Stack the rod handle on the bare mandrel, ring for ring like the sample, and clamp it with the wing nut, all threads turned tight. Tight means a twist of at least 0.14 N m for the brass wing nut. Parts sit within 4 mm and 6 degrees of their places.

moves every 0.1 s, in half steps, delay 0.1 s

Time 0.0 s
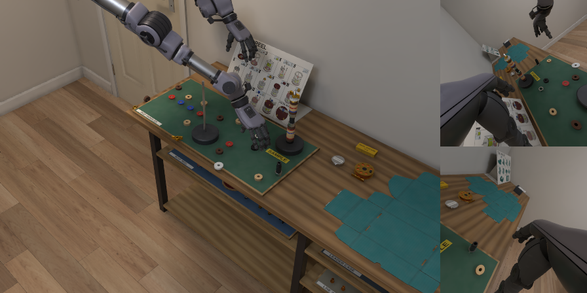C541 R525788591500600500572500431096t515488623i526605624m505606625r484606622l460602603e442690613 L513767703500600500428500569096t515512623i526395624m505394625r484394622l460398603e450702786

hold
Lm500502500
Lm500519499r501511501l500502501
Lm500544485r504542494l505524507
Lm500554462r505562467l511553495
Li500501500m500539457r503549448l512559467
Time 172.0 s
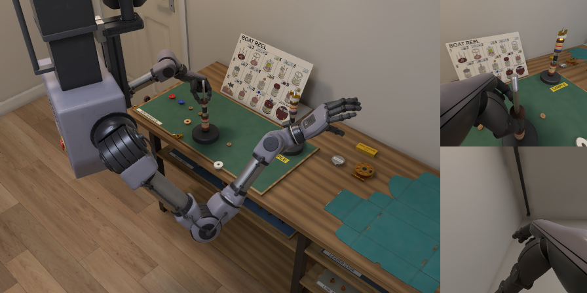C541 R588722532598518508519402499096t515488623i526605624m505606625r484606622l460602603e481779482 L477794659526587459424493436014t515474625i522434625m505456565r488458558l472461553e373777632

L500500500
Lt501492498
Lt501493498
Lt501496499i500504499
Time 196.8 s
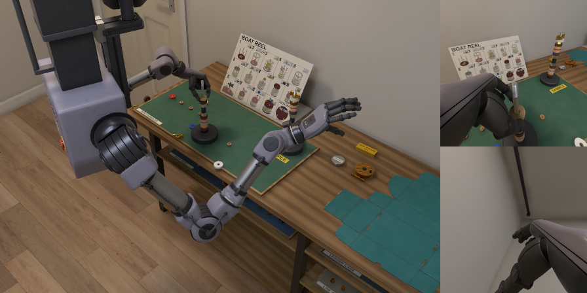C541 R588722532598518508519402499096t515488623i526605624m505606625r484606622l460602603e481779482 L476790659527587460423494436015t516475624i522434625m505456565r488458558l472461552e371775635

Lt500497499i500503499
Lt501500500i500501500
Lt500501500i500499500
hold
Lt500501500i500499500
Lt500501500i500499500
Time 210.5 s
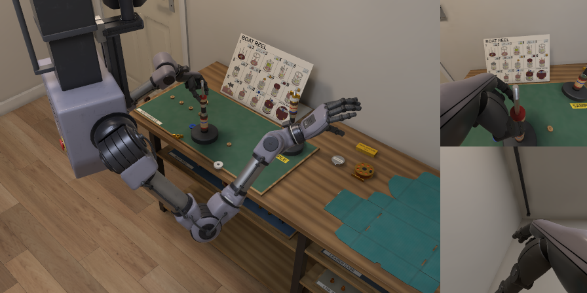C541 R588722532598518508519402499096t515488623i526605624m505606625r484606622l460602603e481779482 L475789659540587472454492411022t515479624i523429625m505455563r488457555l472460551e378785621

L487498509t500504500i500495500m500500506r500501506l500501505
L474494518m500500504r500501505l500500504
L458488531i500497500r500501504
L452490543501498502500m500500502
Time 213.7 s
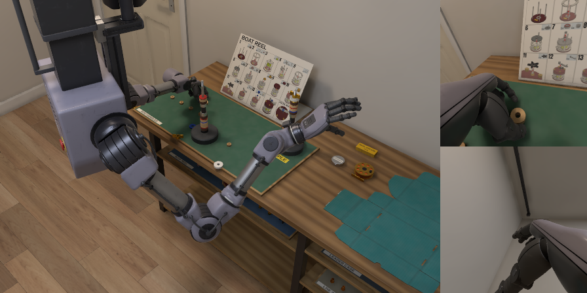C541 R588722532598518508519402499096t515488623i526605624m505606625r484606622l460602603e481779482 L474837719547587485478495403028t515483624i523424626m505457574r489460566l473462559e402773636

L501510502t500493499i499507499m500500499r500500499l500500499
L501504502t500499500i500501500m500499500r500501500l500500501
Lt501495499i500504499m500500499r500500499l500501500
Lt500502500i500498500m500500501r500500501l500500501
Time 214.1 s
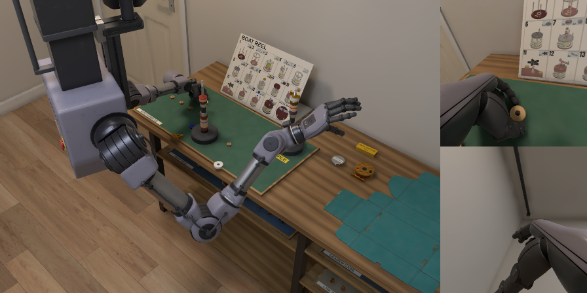C541 R588722532598518508519402499096t515488623i526605624m505606625r484606622l460602603e481779482 L474839719547587485478495403022t515479624i523428625m505456574r489460566l473462559e404772636

Lt500500501i500500501
Lt500497501i500503501
hold
Lt500494500i500506500
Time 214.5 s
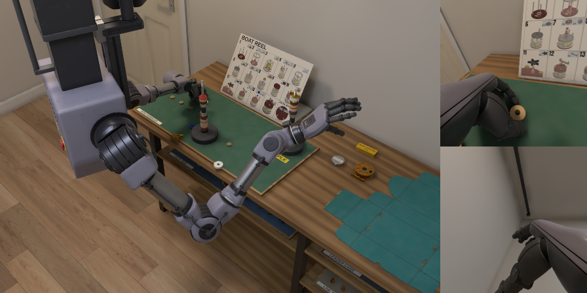C541 R588722532598518508519402499096t515488623i526605624m505606625r484606622l460602603e481779482 L474839719547587485478495403019t515478625i523430626m505456575r489460567l473462560e404772636

Lt500494500i500506500
Lt499493500i499506500
Lt500495499i500504499r500500499
Lt500490497i499508497m500500498r500500498l500500498
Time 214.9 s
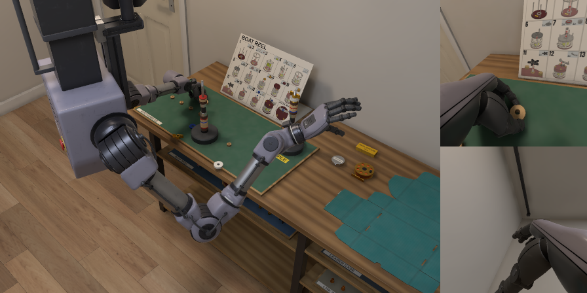C541 R588722532598518508519402499096t515488623i526605624m505606625r484606622l460602603e481779482 L474839719547587485478494403015t515475625i522434626m505456575r489460567l473462560e404772636

Lt501485495i499513495m500500497r500500497
Lt501488497i499510497m500500497r500500497l500500497
Lt501493498i500506498m500500497r500500497
Lm500500497r500500497l500500498
Lm500500497r500500497l500500498
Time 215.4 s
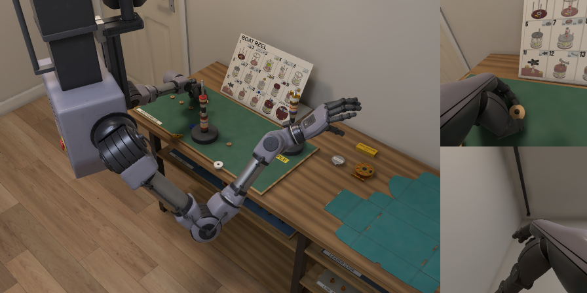C541 R588722532598518508519402499096t515488623i526605624m505606625r484606622l460602603e481779482 L474839719547587485478494403013t515474624i522434625m505456571r489460563l473462557e404772636

Lt501493499m500500497r500500497l500500498
hold
L500498500m500500497r500499499l500499498
L498490501
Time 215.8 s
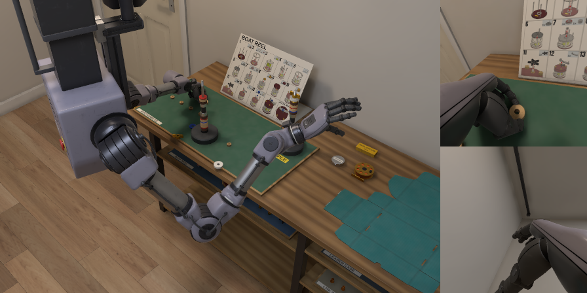C541 R588722532598518508519402499096t515488623i526605624m505606625r484606622l460602603e481779482 L474839719547587485478494403014t515474624i522434625m505456567r489460559l473462555e404772636

L497478500
L497456500
L498434494500504500500
L500416483499512498500t502492498m500499500r500499499
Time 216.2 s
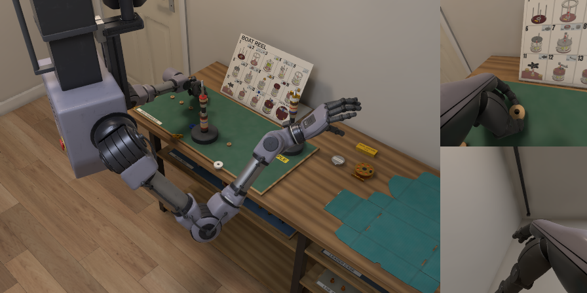C541 R588722532598518508519402499096t515488623i526605624m505606625r484606622l460602603e481779482 L473835719547587485479495402013t515474624i522434625m505456565r488459559l473461553e400773636

L500408468499518498500t502491498i499509498m500499499l500499499
L498406455499524498500t502489498i499510498r500499498
L499410447499528498500t502488497i499512497m500500498l500499498
L500410444497530500500t502487497i499513496
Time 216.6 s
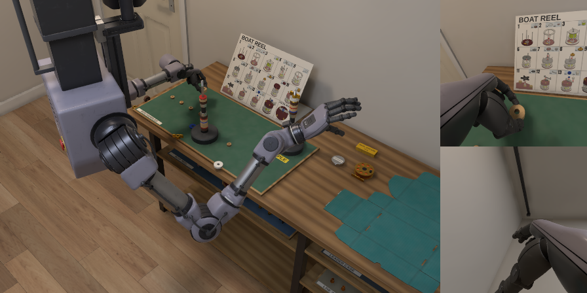C541 R588722532598518508519402499096t515488623i526605624m505606625r484606622l460602603e481779482 L473816713546587480468495406013t515474624i522434626m505455564r488458557l472460552e387773639

L500410441497532500500t502485496i499515495r500499499
L499412440497534500500
L500416437497534500500
L500416437497532500500t504486496m500499500
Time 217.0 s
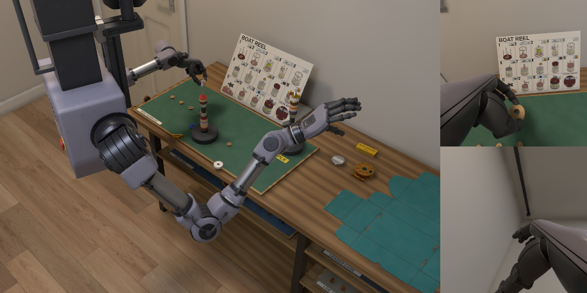C541 R588722532598518508519402499096t515488623i526605624m505606625r484606622l460602603e481779482 L473796700540587470447494415013t514473624i522435625m505456563r488457556l472460551e375767644

L500414434498532501500
L501418431500532500500
L501420428500532500500
L502430433498530501500
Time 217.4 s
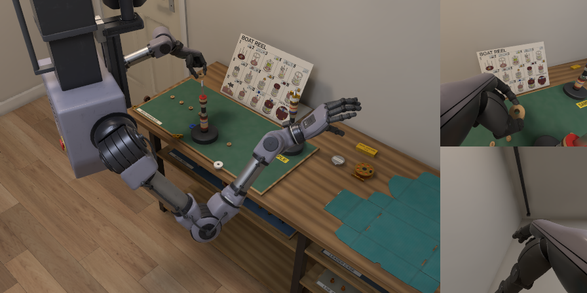C541 R588722532598518508519402499096t515488623i526605624m505606625r484606622l460602603e481779482 L472779685531587462429494429013t515473624i522435625m505455563r488457556l472460551e368757651

L503438437500526500500
L506454442499520498500
L507474454499514498500
L509488467t502488497i499512496
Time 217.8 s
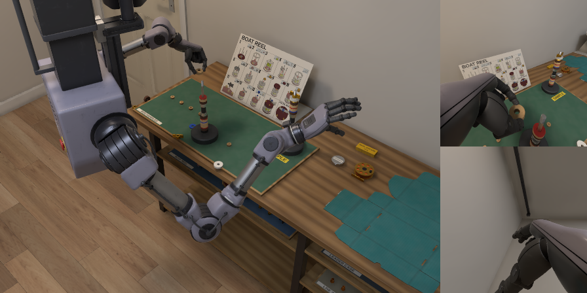C541 R588722532598518508519402499096t515488623i526605624m505606625r484606622l460602603e481779482 L472766671524587457418494443013t515473624i522435625m505455563r488457556l472460551e366751655

L508498480t502492499i499508498
L506504491t502494499i499506498m500501501r500501501l500500501
Lt502493499
L500500500m500501501r500501501
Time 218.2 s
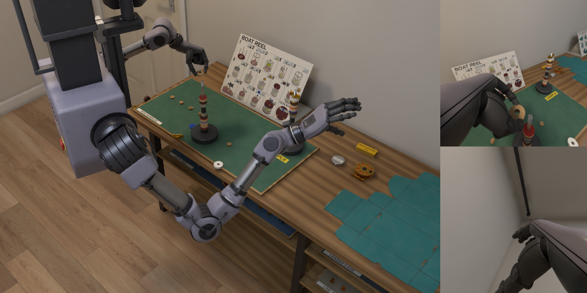C541 R588722532598518508519402499096t515488623i526605624m505606625r484606622l460602603e481779482 L474765666523587456416495446014t515474625i522435625m505455563r488457556l472460551e368753654

Lm500500501r500500501
hold
L503502493
L504504485500500503500
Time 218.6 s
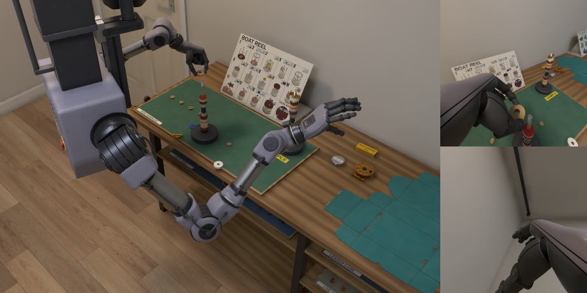C541 R588722532598518508519402499096t515488623i526605624m505606625r484606622l460602603e481779482 L474765666523587456416495446014t516474625i522434625m505456564r488458557l472460552e368753654

L507504478
L507504475
L507504478500500503500
L505504482
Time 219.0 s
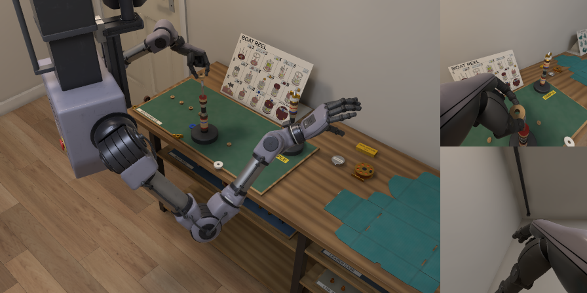C541 R588722532598518508519402499096t515488623i526605624m505606625r484606622l460602603e481779482 L475766662522587456416494446014t516474625i522434625m505455565r488458557l472460552e371758651

L505502489
L500506497
L500506500
L500508500
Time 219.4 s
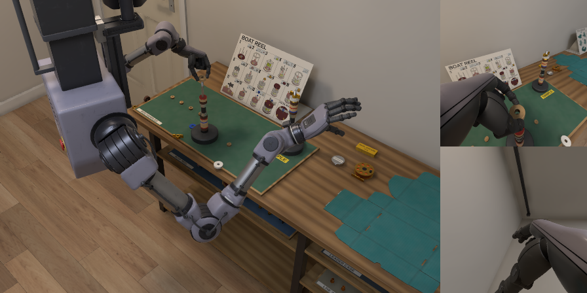C541 R588722532598518508519402499096t515488623i526605624m505606625r484606622l460602603e481779482 L476767659521587456416492446014t516474625i522434625m505455565r488458557l472460552e374761649

L500508500
L500510500
L500510500
L500514500
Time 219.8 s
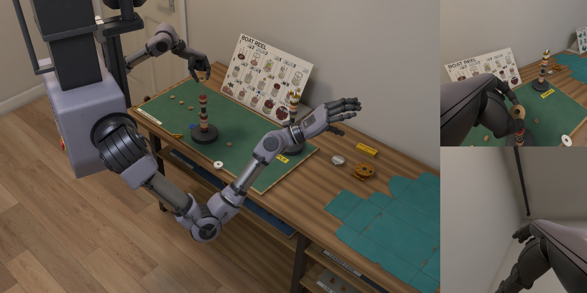C541 R588722532598518508519402499096t515488623i526605624m505606625r484606622l460602603e481779482 L476768659521587456416492446014t516474625i522434625m505455565r488458557l472460552e373762649

L500518500
L500522500
L500530500
L500538500
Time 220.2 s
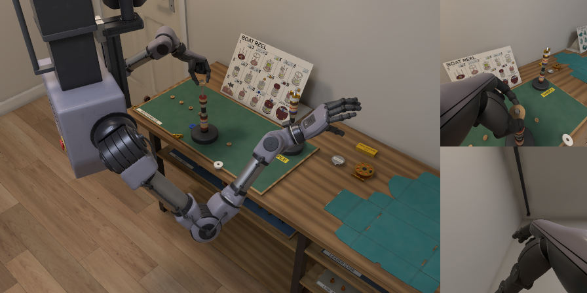C541 R588722532598518508519402499096t515488623i526605624m505606625r484606622l460602603e481779482 L476772659521587456416492446014t516474625i522434625m505455565r488458557l472460552e373764647

L500544500
L500544500
L500536500
L500526500
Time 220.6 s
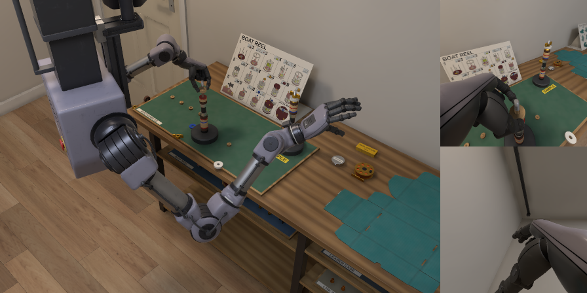C541 R588722532598518508519402499096t515488623i526605624m505606625r484606622l460602603e481779482 L476781659521587455416492446014t516474625i522434625m505455565r488458557l472460552e373768643

L500518500
L500510500
L500506500
L500504500
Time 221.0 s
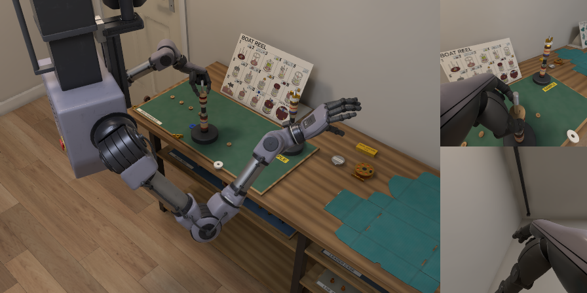C541 R588722532598518508519402499096t515488623i526605624m505606625r484606622l460602603e481779482 L476785659521587456416492446014t516474625i522434625m505455565r488458557l472460552e372770640

hold
hold
hold
L500502500
L500504500
